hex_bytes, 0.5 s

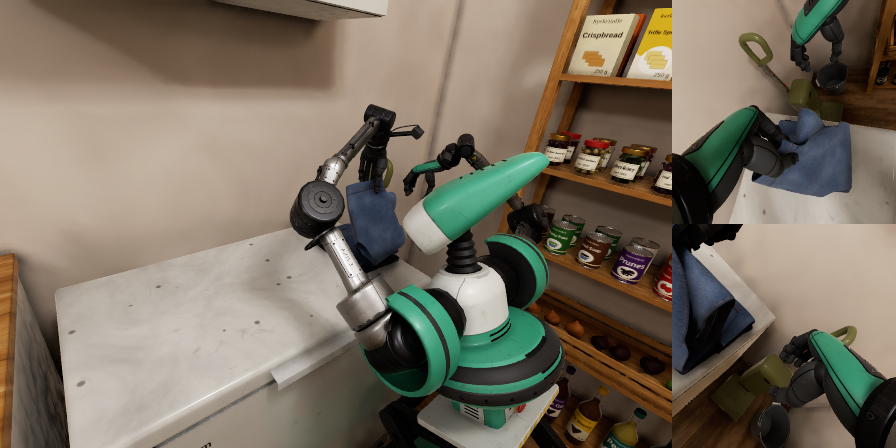R 306 379 1058, -4 100 4, -81 -6 58, 46, tips 14 16 124, 21 77 126, 4 78 126, -12 78 122, -27 80 109. L 144 323 931, -2 99 -17, -14 -17 -98, 3, tips 20 -29 125, 21 -49 125, 5 -46 125, -13 -47 122, -27 -49 109. Base. Camera 1420, 3 44 90, 100 -8 0

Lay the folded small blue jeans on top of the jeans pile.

80080080080080080085180080080080080080080080080080080080080080080074672E8AB7C48296EEFFF800800800800800800800800800800800800800800800800800800
